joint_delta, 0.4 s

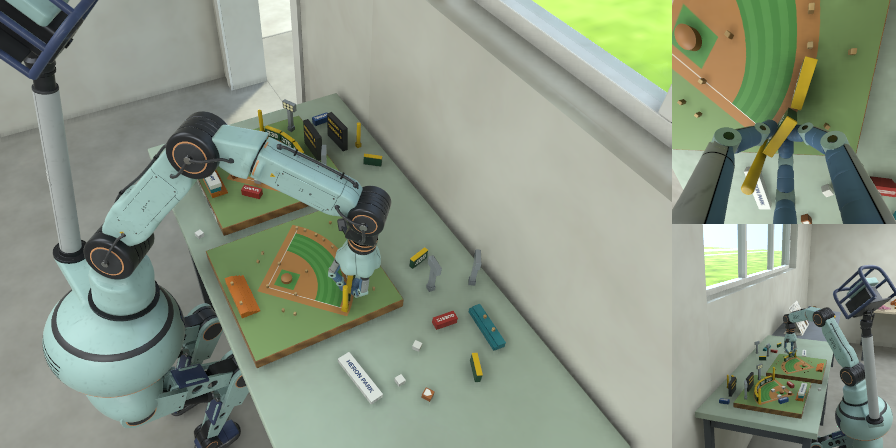R joints 51 24 80 9 76 -10, 329 -392 68, -9 9 -99, 71 -69 -13, 8, tips 0 -17 147, 7 7 145, -7 7 145. Torso joints 109. Base. Camera -184 -1012 1154, 41 54 -74, 79 -61 -1

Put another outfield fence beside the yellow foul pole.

R499501503500495500492t500510496i496493497m504493497
